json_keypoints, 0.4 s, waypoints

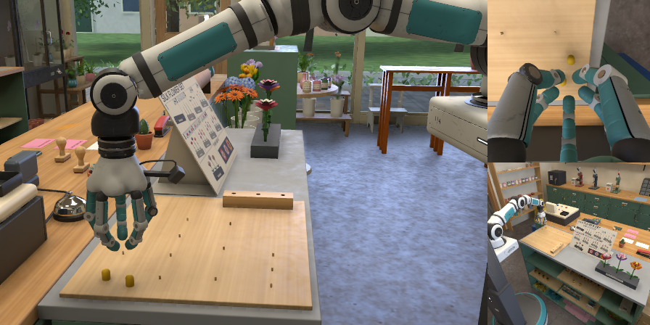R 783 105 98, 0 0 -100, 90 43 0, 28, tips 0 -22 146, 20 -7 146, 13 17 147, -13 18 147, -21 -7 146. Base. Camera 656 961 484, -9 -95 -29, -100 9 1
{"arm": {"points": [782.9, 104.7, 217.7, 761.8, 94.7, 97.6, 804.8, 115.1, 97.8], "thumb": [0.0, -21.7, 146.5], "index": [20.2, -6.6, 146.2], "middle": [12.9, 17.3, 146.6], "ring": [-12.8, 18.0, 146.6], "little": [-20.6, -6.9, 146.4]}, "base": [0.0, 0.0, 0.000]}

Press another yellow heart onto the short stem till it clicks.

{"arm": {"points": [774.5, 112.6, 150.1, 753.1, 101.9, 30.1, 796.3, 122.9, 30.1], "thumb": [0.0, -21.6, 146.5], "index": [20.5, -6.7, 146.3], "middle": [13.3, 17.4, 146.7], "ring": [-12.6, 18.1, 146.7], "little": [-20.9, -7.1, 146.5]}}
